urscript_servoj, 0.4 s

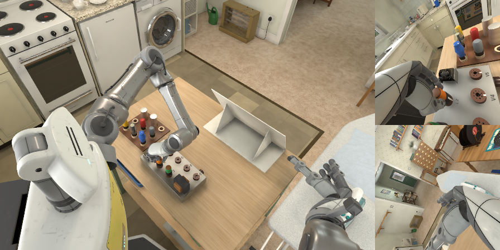R joints 59 44 -12 105 -105 70 -69, 616 -39 604, 5 99 -10, 89 -9 -44, 104, tips 9 -10 133, 25 112 135, 7 113 135, -11 113 131. L joints 64 77 -104 123 -92 81 33, 270 370 104, 1 0 -100, 91 -41 1, 20, tips 15 -31 134, 26 -68 135, 6 -67 136, -11 -47 60. Torso joints 812. Camera 250 -283 1116, 15 63 -76, 98 -22 1
servoj([1.0339, 0.7608, -0.2016, 1.8349, -1.8269, 1.2209, -1.2057]) # right
rq_move(0) # right
set_thumb([0.009, -0.010, 0.133]) # right
set_index([0.025, 0.112, 0.135]) # right
set_middle([0.007, 0.113, 0.135]) # right
set_ring([-0.011, 0.113, 0.131]) # right
servoj([1.1151, 1.3430, -1.8235, 2.1391, -1.6079, 1.4075, 0.5836]) # left
rq_move(206) # left
set_thumb([0.015, -0.031, 0.134]) # left
set_index([0.026, -0.068, 0.135]) # left
set_middle([0.006, -0.067, 0.136]) # left
set_ring([-0.011, -0.047, 0.060]) # left
set_torso([0.812])

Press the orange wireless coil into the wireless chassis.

servoj([1.0331, 0.7604, -0.2020, 1.8338, -1.8269, 1.2201, -1.2071]) # right
servoj([1.1123, 1.3394, -1.8237, 2.1346, -1.6089, 1.4046, 0.5833]) # left
rq_move(193) # left
set_thumb([0.015, -0.028, 0.133]) # left
set_index([0.026, -0.072, 0.135]) # left
set_middle([0.005, -0.071, 0.136]) # left
